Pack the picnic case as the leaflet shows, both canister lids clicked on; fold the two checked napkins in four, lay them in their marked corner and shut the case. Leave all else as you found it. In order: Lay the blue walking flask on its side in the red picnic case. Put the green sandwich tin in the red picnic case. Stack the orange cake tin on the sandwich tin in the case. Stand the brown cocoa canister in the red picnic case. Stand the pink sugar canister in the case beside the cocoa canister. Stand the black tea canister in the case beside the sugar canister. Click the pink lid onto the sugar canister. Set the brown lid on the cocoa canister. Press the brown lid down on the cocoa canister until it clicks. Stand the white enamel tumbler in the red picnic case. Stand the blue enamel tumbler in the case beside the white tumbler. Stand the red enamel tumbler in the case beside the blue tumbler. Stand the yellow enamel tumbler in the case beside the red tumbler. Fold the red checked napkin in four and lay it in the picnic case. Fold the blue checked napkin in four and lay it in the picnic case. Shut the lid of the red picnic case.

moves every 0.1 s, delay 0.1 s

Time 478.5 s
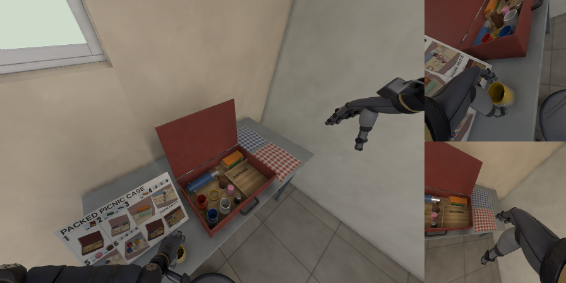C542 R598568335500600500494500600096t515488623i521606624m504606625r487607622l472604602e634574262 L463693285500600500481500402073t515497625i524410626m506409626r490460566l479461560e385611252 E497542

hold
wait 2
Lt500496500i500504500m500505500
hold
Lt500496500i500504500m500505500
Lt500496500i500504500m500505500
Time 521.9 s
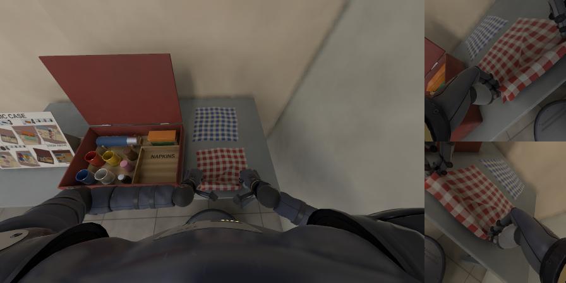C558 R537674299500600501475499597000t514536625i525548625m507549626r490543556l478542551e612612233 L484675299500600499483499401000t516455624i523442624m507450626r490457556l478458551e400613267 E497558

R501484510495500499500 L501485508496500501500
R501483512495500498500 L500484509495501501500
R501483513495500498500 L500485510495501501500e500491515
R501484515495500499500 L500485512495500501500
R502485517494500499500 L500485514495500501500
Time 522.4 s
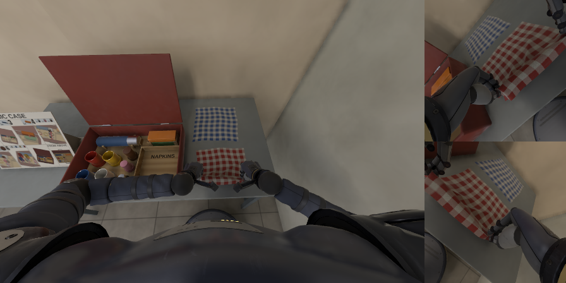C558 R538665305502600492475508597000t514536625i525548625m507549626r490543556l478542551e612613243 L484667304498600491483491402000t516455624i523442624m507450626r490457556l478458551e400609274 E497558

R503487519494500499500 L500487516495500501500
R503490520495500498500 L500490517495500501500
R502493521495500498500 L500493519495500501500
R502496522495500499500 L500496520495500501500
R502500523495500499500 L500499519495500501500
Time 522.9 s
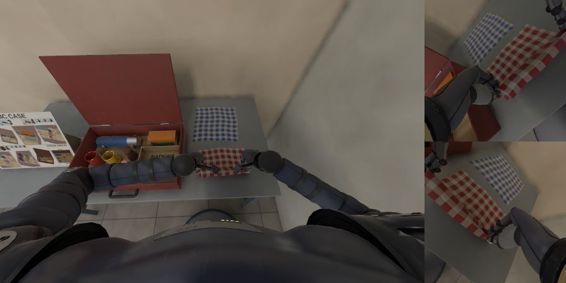C558 R539659315505598482476518595000t514536625i525548625m507549626r490543556l478542551e609614255 L484661313497598481483481403000t516455624i523442624m507450626r490457556l478458551e402606280 E497558

R502503522495500499500 L499502519495500501500
R502506520495500499500 L499505518495500501500e505494510
R502508518495500498500 L500507516496500500500e506495509
R501509515496500498500 L500508513496500500500
R501510513496500499500 L499509512496500501500
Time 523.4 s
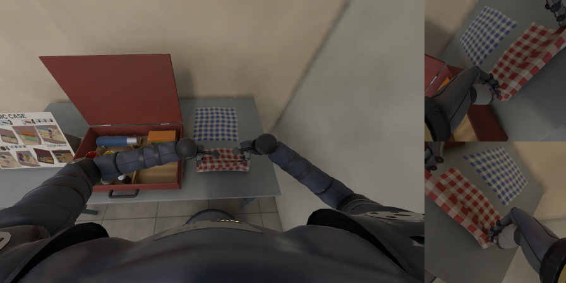C558 R540662326507596473476528593000t514536625i525548625m507549626r490543556l478542551e603615264 L484664322495596472484472405000t516455624i523442624m507450626r490457556l478458551e405604285 E497558

R501511512496500499500 L499509510497500501500
R501510510497500499500 L500509509497500501500
R501509509498500499500 L500508508
R500508507498500500500 L500507506498500500500
R500504504 L499504503
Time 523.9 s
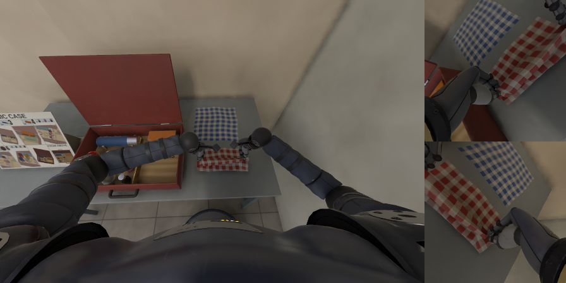C558 R540667331509594468477534591000t514536625i525548625m507549626r490543556l478542551e600616268 L484668326494594467484467407000t516455624i523442624m507450626r490457556l478458551e408604287 E497558

R501501501
hold
hold
hold
hold
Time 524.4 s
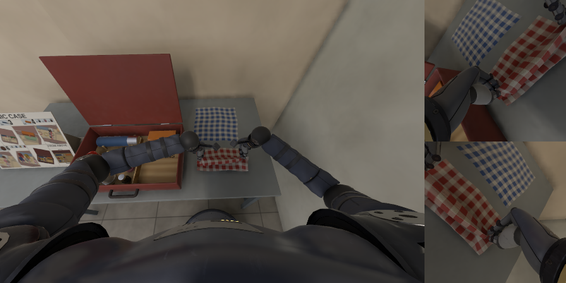C558 R540668332508594467477534591000t514536625i525548625m507549626r490543556l478542551e599616269 L484669327494594466484465408000t516455624i523442624m507450626r490457556l478458551e409604287 E497558

hold
R500503503 L499503502
R501506505 L499505505
R501508507 L500507506
R501509509 L500509507
R500510509 L499510507
R500511507 L499510505
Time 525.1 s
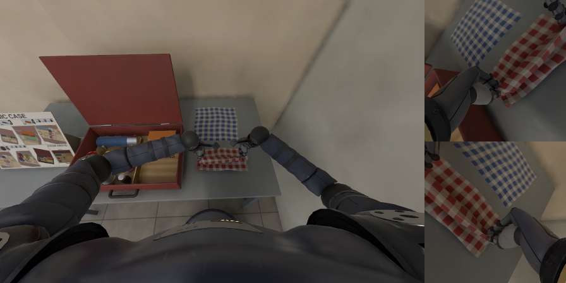C558 R540672335508594466477535591000t514536625i525548625m507549626r490543556l478542551e597617271 L484672330494594466484465408000t516455624i523442624m507450626r490457556l478458551e411605288 E497558

R500510505 L500509504
R500508504 L500508503
R500505502500499499500
L500502500
hold
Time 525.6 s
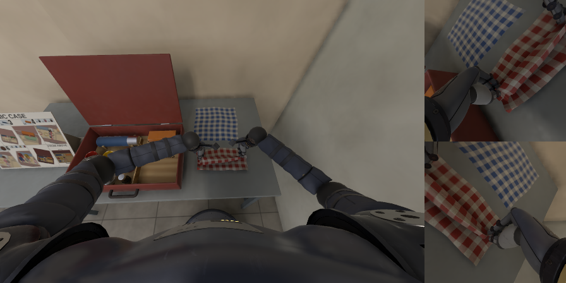C558 R540676338509594466477535591000t514536625i525548625m507549626r490543556l478542551e595618271 L484676332494594466484465408000t516455624i523442624m507450626r490457556l478458551e412606287 E497558

hold
R501500500
Rt506538481i494484492m497483489 Lt503470483m497517489
Rt503521492i498499499m499498497r500499502l500499501 Lt501487493i499502499m499502496r500501502l500501501
Rt501489500i501523503m500525501r500498506l501498505 Lt499520502i501481502m500476501r500501503l501502505
Rt501468500i502534501m500536501r500499506l501497506 Lt498539501i500473501m500466500r500501506l500501505
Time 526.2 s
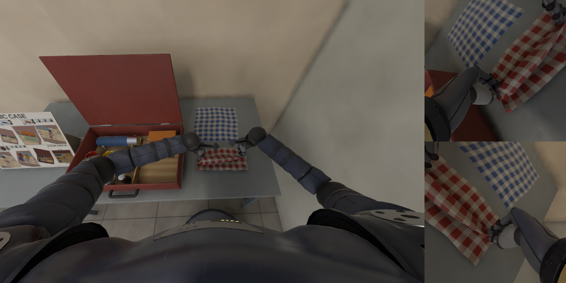C558 R540676338509594467477535591000t514536625i524551626m507549625r490543556l478542551e595618271 L484676331494594466484465408000t517455623i523441625m507449626r490458556l478459551e412606287 E497558

Rt501460500i500534499m500538499r500499504l501498506 Lt497546501i500471500m499469500r500501505l500501504
Rt500475499i498522498m500521499r500500502 Lt499528499i500483499m499479499
Ri498510498r500500502 Lt500510499m500490499r500500502l501500502
Rt500499500r500500502l500500501 Lr500500502
Rr500500502l500500501 Lr500500502l501500502
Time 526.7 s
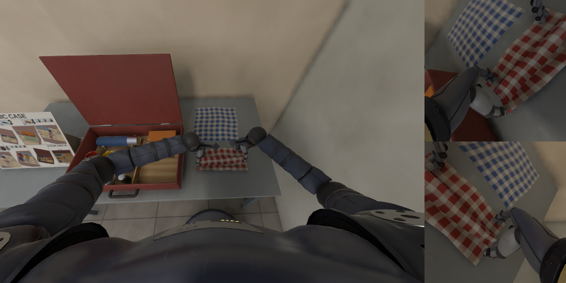C558 R541676338509594467477535591073t515502624i524590626m507591626r490541564l479539559e595618271 L484676331494594466484465408073t515498624i524409625m506410625r490459563l478460557e412606287 E497558

Lr500500502
Rr500499501 Lr500500502
Rr500499501 L500499500l500501501
R500499500 Lr500501501
R500498500 L500498500
R500497500 L499497500
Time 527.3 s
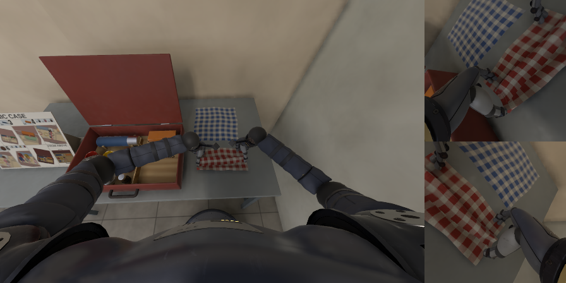C558 R541676338509594467477535591073t515502625i524591625m507591626r490540566l479539559e595618271 L484675331494594466484465408073t515497624i524409625m506409625r490460566l479461560e412606288 E497558

R500497500 L499497500
R500497500 L500497500
R500496500 L500497500
R500496500 L500496500
R500497500 L500496500
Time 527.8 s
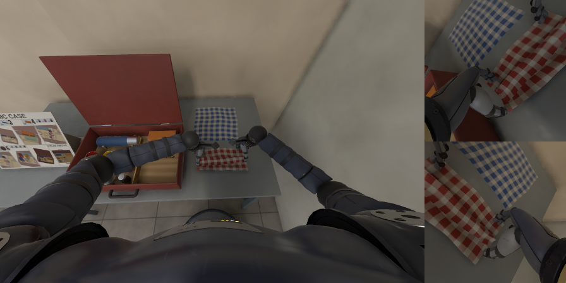C558 R541674338509594467477535591073t515502625i524591625m507591626r490540566l479539559e596617272 L483674332494594466484465408073t515497624i524409625m506409625r490460566l479461560e411605288 E497558

R500497500 L500496500
R500497500 L500497500
R500497500 L500498500
R500497500 L500498500
R500497500 L500498500
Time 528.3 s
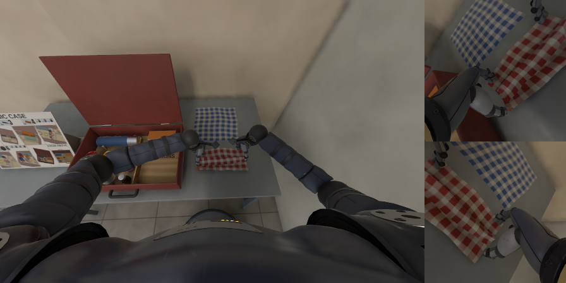C558 R541672338509594467477535591073t515502625i524591625m507591626r490540566l479539559e596617272 L484672332494594466484465408073t515497624i524409625m506409625r490460566l479461560e411605288 E497558

hold
hold
Rt500499500i500499500m500499500 Lt500499500i500501500m500501500
R500500501502500501500t500508500i500490500m500491500 L500500501502500500500t500491500i500510500m500509500
R500500503504500501500t500510500i500487500m500488500e505499497 L499500503504500499500t500488500i500512500m500512500
R500500504506500502500t500510500i500488500m500488500e506499496 L499500505506500499500t500488500i500512500m500512500
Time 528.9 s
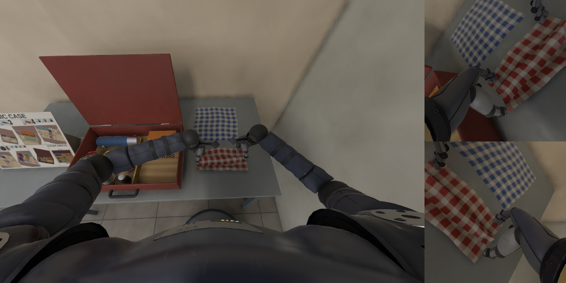C558 R541672338508594468476533591064t515506625i524585625m507586626r490540566l479539559e597617271 L484672332494595468484467407063t515493624i524415625m506414625r490460566l479461560e411605288 E497558

R500500505507500502500t500509499i500489500m500488499 L499500506507500499500t500489500i500511500m500512500
R501501505508501502500t500509499i500495500m500494499 L500500507508500499500t500491500i500505500m500505500e496499498
R501502506509501502500t500505500i500499500m500498500 L499501508508500498500t500498500i500505500m500505500
R500503506509500502500t500507499i500496499m500495499r500500499 L499501509509500498500t500497500
R500503506509500503500t500501500i500498500m500498500r500500501 L499503509509499498500t500494499i500504499m500504499r500500499l500499499
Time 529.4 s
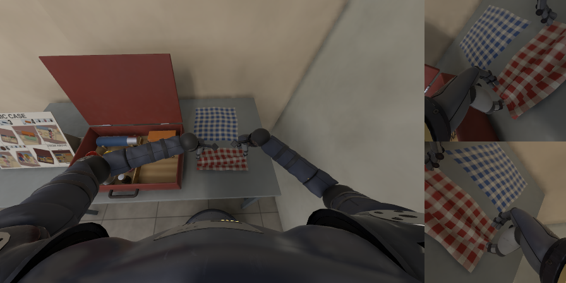C558 R541673342505598482476518595040t515519624i524574625m507573625r490540566l479539559e599617267 L483672337497598481483481403037t515480625i524428625m506427625r490460566l479461560e408605286 E497558

R501503506510500503500t500505500i500497500m500497500r500501500 L499503509510500498500t500498500i500501500m500501500r500499500l500499500
R501505506510500502500t501517497i499492499m499492498r500501498l500501498 L499504508510500499500
R501506505508500502500t500503500i500499500m500499500r499500500l500501500 L500505507508500499500r500500501
R500506504506500502500t500496501i500503501m500503501r500500501l500500501 L500506506506500499500
R500506503t499491502i501505501 L500507505
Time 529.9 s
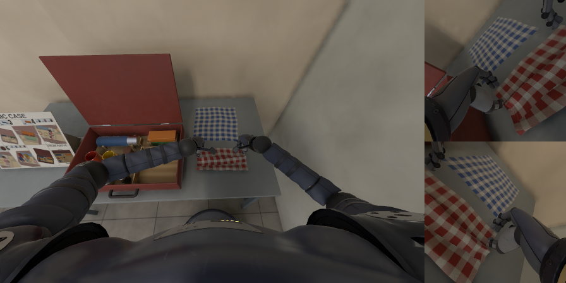C558 R541675346500600498475502597023t516529623i523568625m506567624r490540565l478540559e600618262 L483674342499600497483497401033t515477624i524429625m506429625r490460566l478460560e408608283 E497558

R500507502 L500507504
R500506502 L500506503
R500504501 L500506501
R500505500 L500506500
R500505498 L500505499
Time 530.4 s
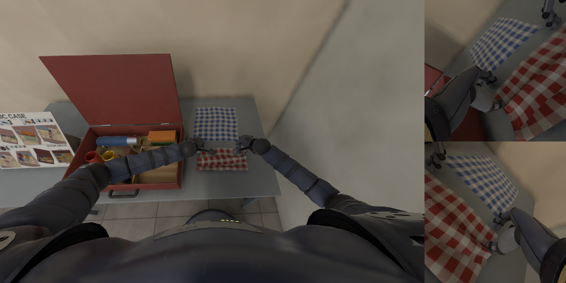C558 R541678347500600500475500597034t515522625i524571626m506571625r490541566l478539560e599619262 L483678343500600499483499401034t515478625i524429625m506429625r490460567l478460560e409609282 E497558

R499504497 L500504497
R499502497 L500503496
R500501496 L500501494
R501500496 L500500494
R501500497
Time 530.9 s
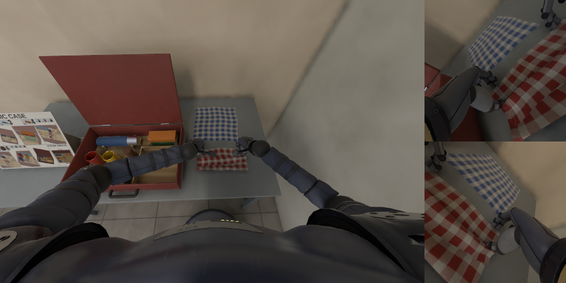C558 R541680345500600500476500597034t515522625i524571626m506571625r490541566l478539560e599620261 L483680342500600499483499401034t515478625i524429625m506429625r490460567l478460560e409610281 E497558

L500500499
hold
hold
R500501500 L500501500501500500500
R500503500501500500500 L500503500
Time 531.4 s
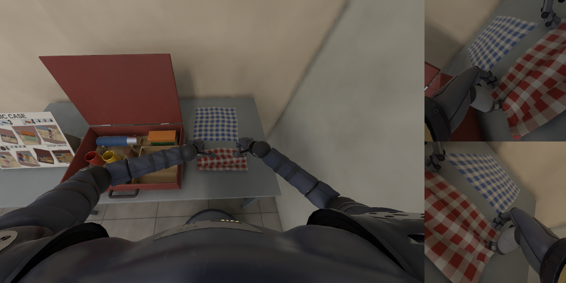C558 R541680344500600500476500597034t515522625i524571626m506571625r490541566l478539560e599619260 L483680341500600499483499401034t515478625i524429625m506429625r490460567l478460560e409610281 E497558

R499504499 L500504499501500499500
R500504499 L500504499
R500505500 Li500499500
Rt501500500 L500505500
Lt500501500
R500504499 L499504500
